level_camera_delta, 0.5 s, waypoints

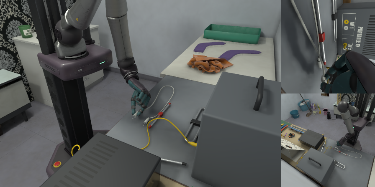R -24 482 653, -29 67 -68, 92 -1 -40, 1, tips 15 35 125, 16 57 126, 7 45 64, -10 42 56, -22 42 51. Base. Camera 522, -1 52 86, 100 2 0

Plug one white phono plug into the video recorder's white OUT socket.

R432468440502454493499t501507498i501492498m500499502r499500503l500499502 B500500500
